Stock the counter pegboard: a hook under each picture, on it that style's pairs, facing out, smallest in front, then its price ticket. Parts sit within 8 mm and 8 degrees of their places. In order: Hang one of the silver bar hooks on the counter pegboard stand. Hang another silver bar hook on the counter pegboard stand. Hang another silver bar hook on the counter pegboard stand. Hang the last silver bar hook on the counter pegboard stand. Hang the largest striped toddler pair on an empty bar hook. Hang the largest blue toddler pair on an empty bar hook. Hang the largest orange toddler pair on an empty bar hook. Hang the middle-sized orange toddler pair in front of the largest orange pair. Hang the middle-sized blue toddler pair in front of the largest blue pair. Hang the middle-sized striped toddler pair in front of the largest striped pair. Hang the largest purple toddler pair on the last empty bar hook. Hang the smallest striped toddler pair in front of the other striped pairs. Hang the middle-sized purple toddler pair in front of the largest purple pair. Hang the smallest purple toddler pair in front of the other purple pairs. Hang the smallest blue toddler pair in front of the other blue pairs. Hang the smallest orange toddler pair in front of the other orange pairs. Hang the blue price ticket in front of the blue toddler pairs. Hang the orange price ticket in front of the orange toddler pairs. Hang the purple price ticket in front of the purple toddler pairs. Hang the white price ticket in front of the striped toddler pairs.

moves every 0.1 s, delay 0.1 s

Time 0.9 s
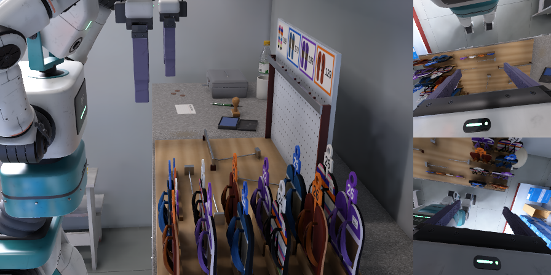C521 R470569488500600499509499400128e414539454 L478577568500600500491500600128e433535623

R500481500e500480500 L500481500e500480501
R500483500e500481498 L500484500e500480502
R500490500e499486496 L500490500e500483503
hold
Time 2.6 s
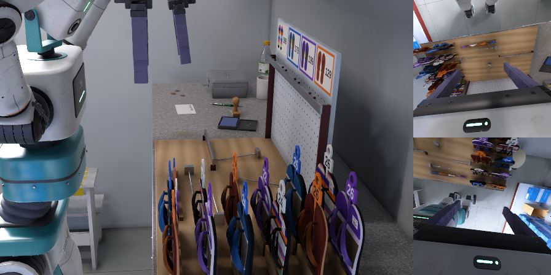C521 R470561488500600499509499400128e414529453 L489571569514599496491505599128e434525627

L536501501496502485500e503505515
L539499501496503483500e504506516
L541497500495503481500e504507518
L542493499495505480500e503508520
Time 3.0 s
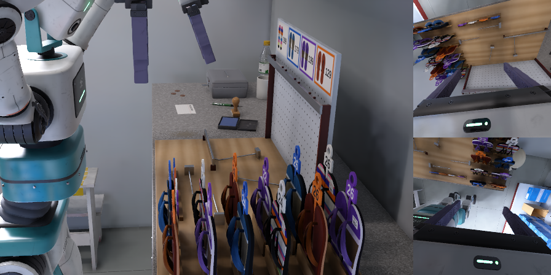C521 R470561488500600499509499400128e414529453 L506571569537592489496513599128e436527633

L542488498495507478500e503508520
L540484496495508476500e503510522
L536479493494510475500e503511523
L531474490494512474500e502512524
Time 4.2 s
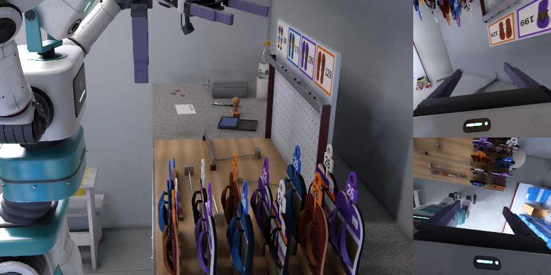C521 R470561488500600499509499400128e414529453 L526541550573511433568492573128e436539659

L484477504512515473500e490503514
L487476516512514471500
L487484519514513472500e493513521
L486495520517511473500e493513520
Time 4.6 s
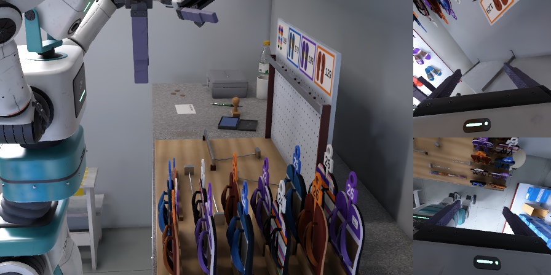C521 R470561488500600499509499400128e414529453 L518533553558498419570451552128e431539663

L486508523520510475500e492514520
L488519527522509477500e492515519
L492529531524508479500e491514518
L495537536526507481500e491514517
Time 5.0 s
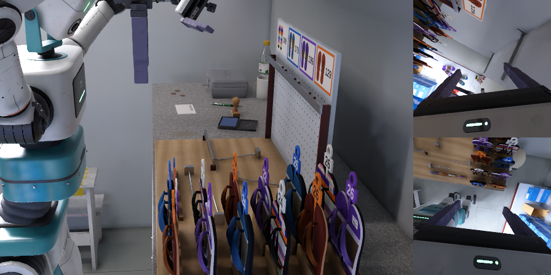C521 R470561488500600499509499400128e414529453 L512538564545505411551416521128e427545672

L498544541527505484500e490514516
L502549547528504487500e490514515
L505552552529502490500e490514513
L506553558529501493500e490514512
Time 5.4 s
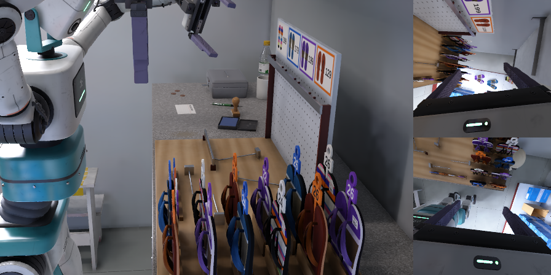C521 R470561488500600499509499400128e414529453 L513558583543531415529406480128e423551680

L505553563528500495500e489513512
L505552568528498497500e489512511
L503550571528497499500e490512510
L501546573527496501500e490512509
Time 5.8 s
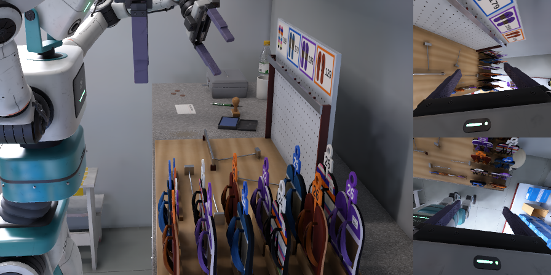C521 R470561488500600499509499400128e414529453 L515581612547560435523421443128e418558686

L498542573525495503500e491511508
L495538573523495505500e491511507
L491534571522494505500e491509506
L488529568521494506500e491510506
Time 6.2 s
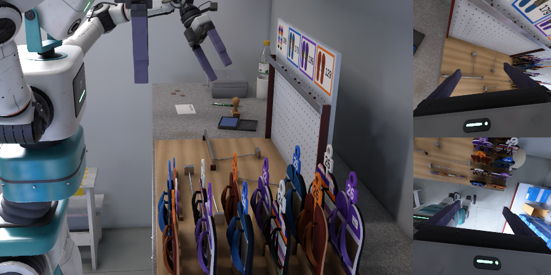C521 R470561488500600499509499400128e414529453 L514599644547581465530448420128e414564690

L486524563519493506500
L485521559517493506500
L484517553515494506500
L484513547513494507500
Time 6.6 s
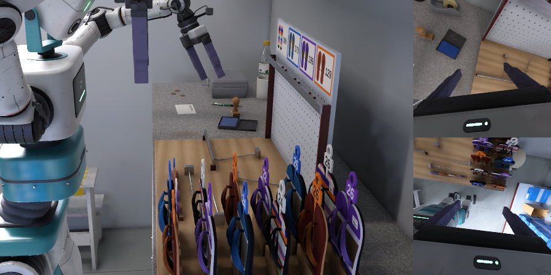C521 R470561488500600499509499400128e414529453 L508610672541591493542474413128e409568692

L484510541511494506500
L485509535510495505500
L486507529508496505500
L489505523506496504500
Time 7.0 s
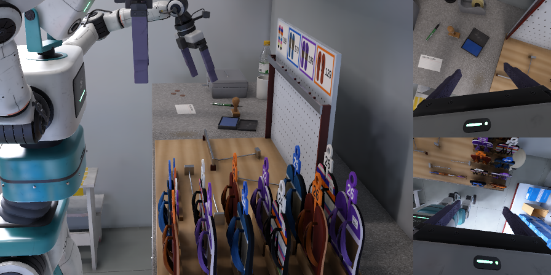C521 R470561488500600499509499400128e414529453 L501615690533594511550493414128e407570694

L491503517505497503500
L494502511
L497501506502499501500
hold
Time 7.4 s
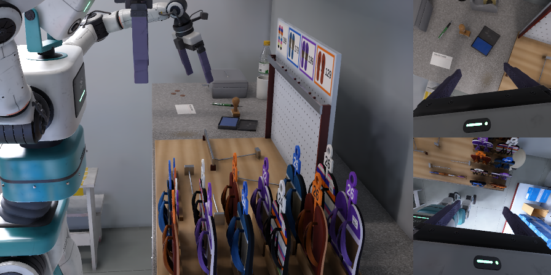C521 R470561488500600499509499400128e414529453 L497616697529594518553499415128e406572694

hold
hold
B500500503
B500500508
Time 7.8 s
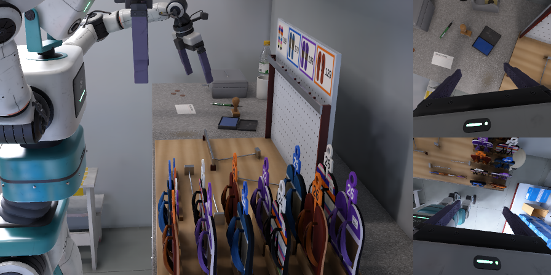C521 R470561488500600499509499400128e414529453 L497616697529594519554500416128e406571694

B500500515
B500500522
B500500529
L499500501 B500500535
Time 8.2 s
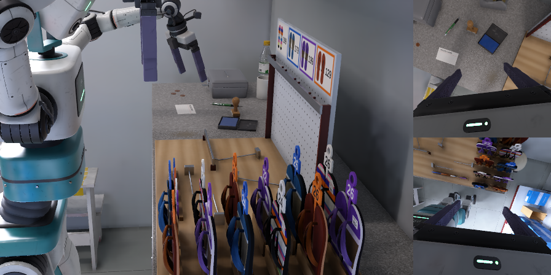C521 R474561493500600499515499401128e418529454 L489616703528594520558500419128e400571695

B500500541
R500500501 B500500547
B500500552
B500500557
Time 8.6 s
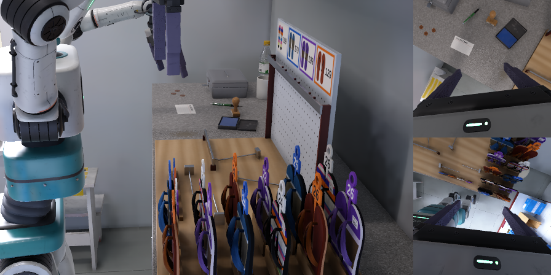C521 R482561506500600499528499404128e431529460 L469616716525594524569500427128e382572696

L499500500 B500500562
B500500567
B500500571
R500500501 B500500574
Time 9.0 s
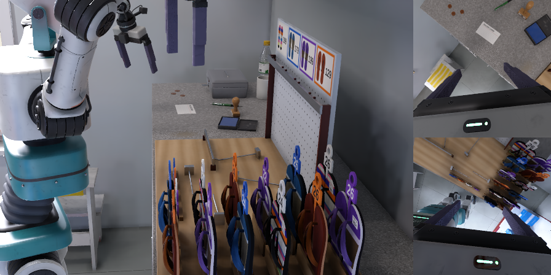C521 R490561526500600499546499411128e449529470 L436616729520594528582500442128e356572693

B500500577
B500500579
B500500580
L499500500 B500500581
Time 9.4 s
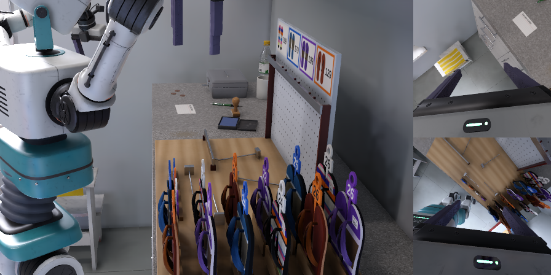C521 R495561552501600499566499425128e468528488 L394616736513594532593500463128e325572682

B500500583
B500500583
B500500582
B500500581
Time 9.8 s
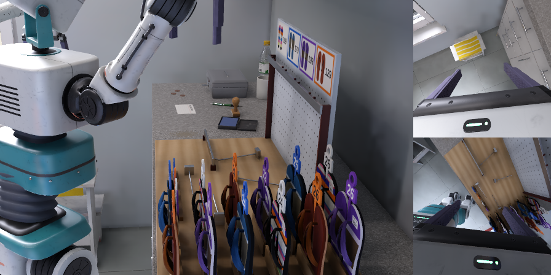C521 R493561580501600499583499444128e484528511 L348616733504594534599500488128e296572663

B500500579
B500500577
B500500574
B500500571
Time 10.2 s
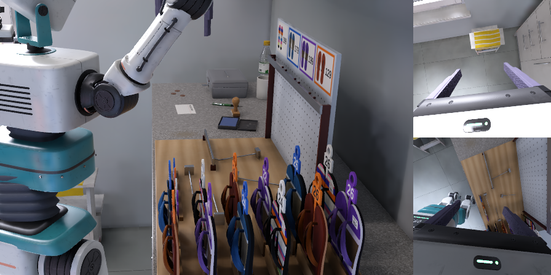C521 R485561606501600499594499466128e492528537 L307616718496594534599500513128e273572638

R501500500 B500500567
B500500563
L501500501 B500500558
B500500553
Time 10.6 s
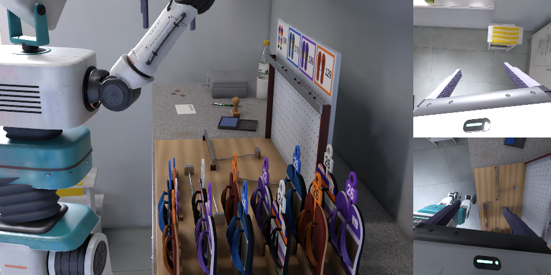C521 R473561625501600500599499486128e494528560 L276616699489594532595500532128e259572612

B500500547
B500500542
R500500499 B500500536
B500500530
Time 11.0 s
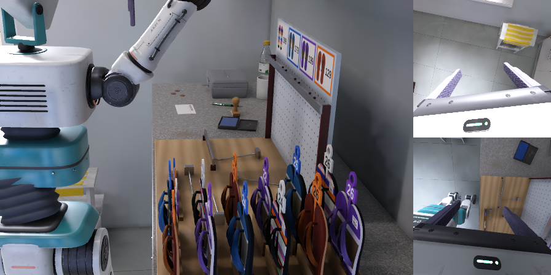C521 R463561637501600500600499500128e493528576 L258616683484594530589500546128e253572593

L501500500 B500500523
R501500500 L501500501 B500500516
B500500509
R501500500 L501500501 B498500503
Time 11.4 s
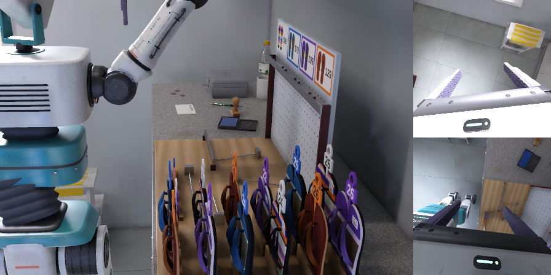C521 R458561641501600500600499507128e492529584 L250616674482594529586500551128e251572583

B491500500
B479500500
B466500500
B454500500
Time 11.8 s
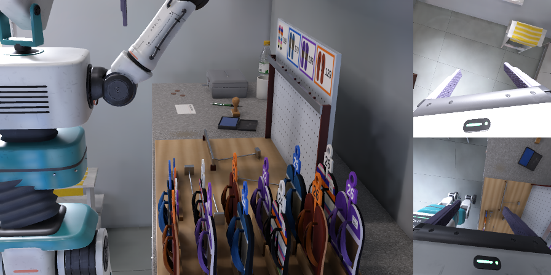C521 R458561636501600500600499507128e492529580 L251616669482594529586501551128e251571579

B446500500
B441500500
B439500501
B440500501
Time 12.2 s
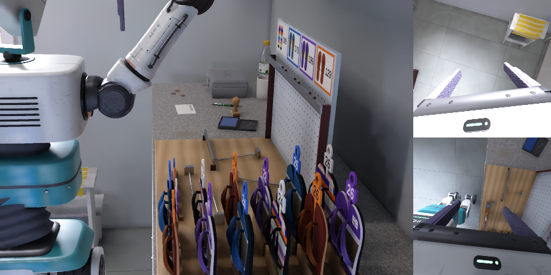C521 R460561611501600500600499507128e493529557 L252616644482594529586500551128e252571556

B444500500
B451500500
B460500500
B472500500
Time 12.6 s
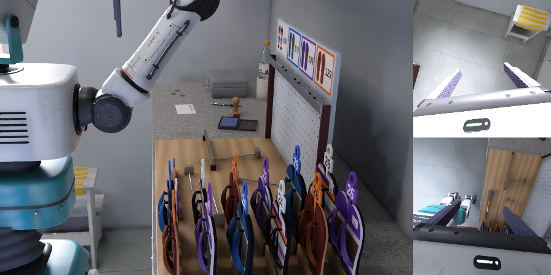C521 R462561587501600500600499507128e495529532 L254616619482594529586500552128e254571530

B485500500
B496500499
B501500495
B501500490
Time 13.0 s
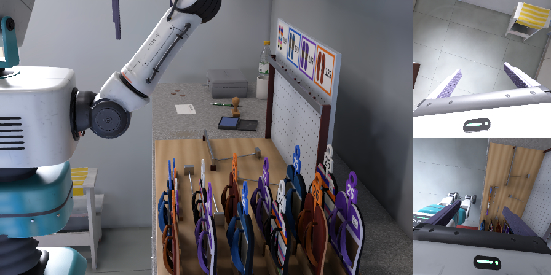C521 R462561581501600500600499507128e496529524 L254616614482594529586500551128e255571522

B500500484
B499500479
B499500473
R501500500 L501500501 B500500467
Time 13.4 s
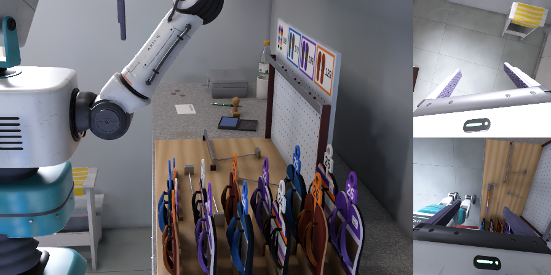C521 R467561577501600500600499501128e497529520 L261616621484594530589500547128e256571529

B500500462
B500500458
B500500453
B500500448
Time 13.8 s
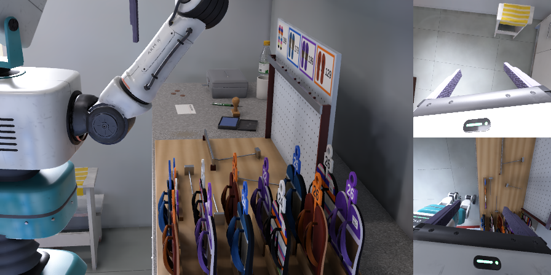C521 R476561567501600500599499489128e499529507 L277616636488594532594500535128e260571544

L500500501 B500500443
B500500439
R500500499 L501500500500501500500 B500500436
B500500433
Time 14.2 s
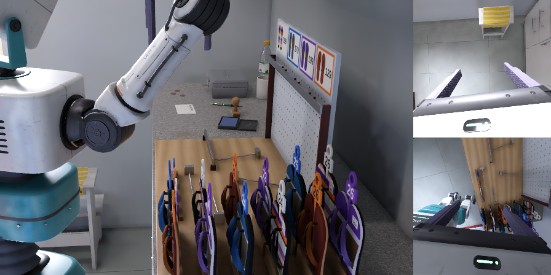C521 R487561550501600500596499471128e498529488 L304616655494594533598500518128e270571566

B500500429
B500500426
B500500424
B500500422
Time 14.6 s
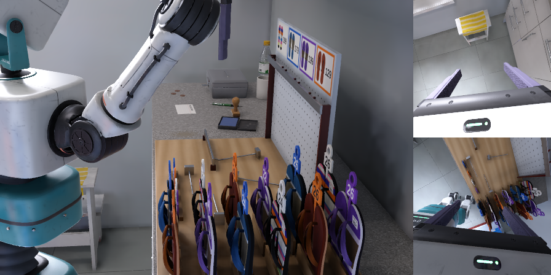C521 R496561527501600500587499451128e493529464 L341616670501594534600501495128e288571590

B500500420
L501499500 B500500418
B500500417
B500500416
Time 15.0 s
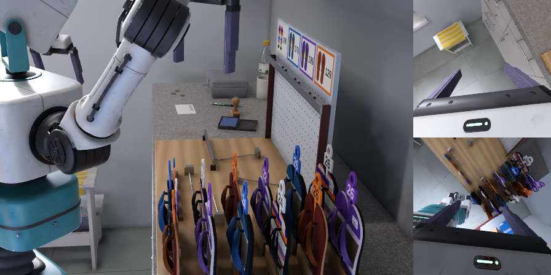C521 R499561500501600500572499431128e482529440 L385616676510594532595501470128e314571612

R500500499 B500500416
B500500417
B500500417
B500500417
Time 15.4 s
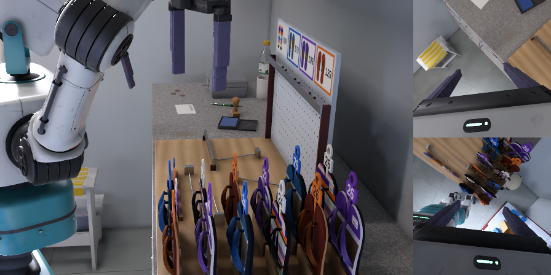C521 R496561471500600499552499414128e463529418 L431616671518594529585501447128e346571628

B500500419
B500500421
B500500423
B500500425
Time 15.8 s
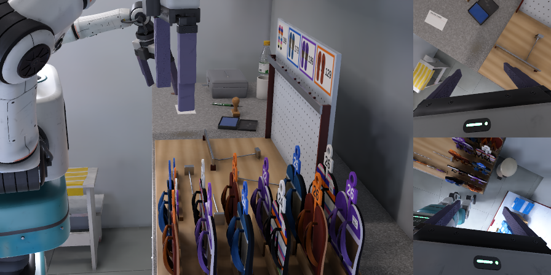C521 R486561446500600499529499404128e441529402 L473616656524594524569501427128e380571635

B500500427
B500500430
L499500501 B500500434
R500500501 B500500438
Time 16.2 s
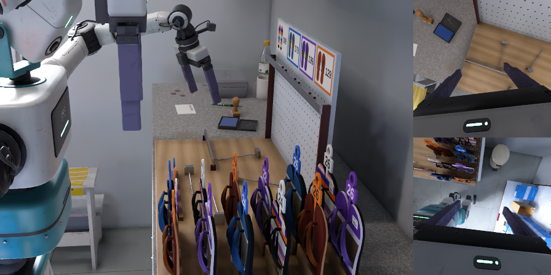C521 R472561426500600499507499400128e418529393 L506616633529594518551501414128e411571634

B500500442
B500500446
B500500450
B500500454
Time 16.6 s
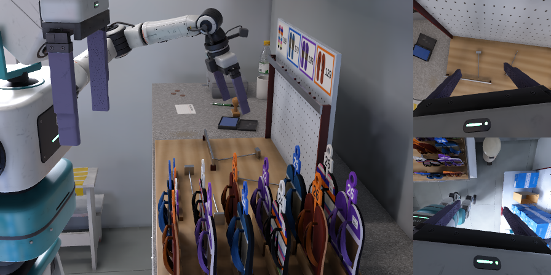C521 R458561412500600499489499401128e398529389 L527616611532594512535501406128e435571628

B500500459
R501500500 B500500465
B500500471
L499500501 B500500476
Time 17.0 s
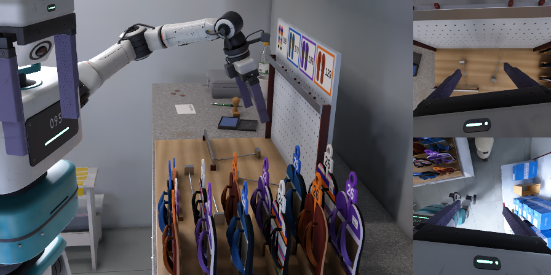C521 R447561405500600499477499403128e384529389 L540616593533594508523501403128e451571621

B500500481
B500500486
R501500501 L500500501 B500500492
hold
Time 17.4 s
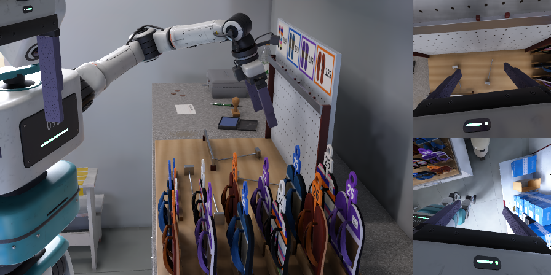C521 R442561402500600499472499404128e377529390 L544616585533594507518500402128e458571617

hold
hold
hold
L498505505500500498460
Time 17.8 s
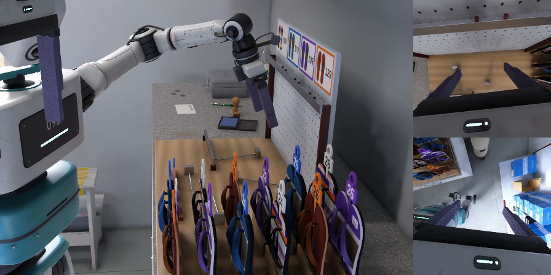C521 R442561402500600499472499404128e377529390 L545616586533594506518500402128e459571617

L495512512501500496460
L491522523501500494460
L488529531502499491500
L487534534502499490460
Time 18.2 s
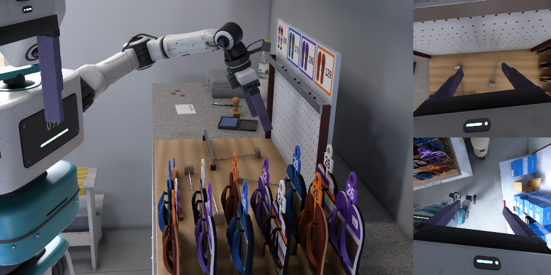C521 R442561402500600499472499404128e377529390 L542623593540591508518500402105e453579622

L486534535502499489460
L485534536502500489460
L484533536502500489460e451549502
L485532534503499489473e453546496
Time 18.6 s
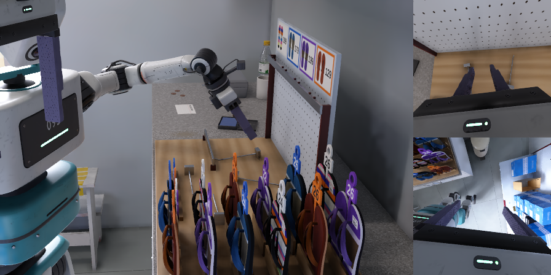C521 R442561402500600499472499404128e377529390 L536638609555583511519500402037e434600628

L487530531503499490500e458537492
L493525523502500493500e470524492
L499519515501500496500e484513495
L502511508500500498500
